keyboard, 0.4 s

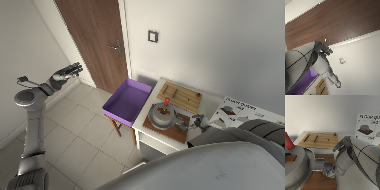R 308 665 299, -38 86 35, 69 1 72, 50, tips 11 5 134, 16 97 135, 7 47 80, -11 44 71. L -341 370 455, 90 -17 40, 34 -29 -90, 104, tips 9 10 133, 25 -112 135, 7 -113 135, -11 -113 131. Camera 815, 0 79 61, 100 0 0

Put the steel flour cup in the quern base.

R> d1 r16
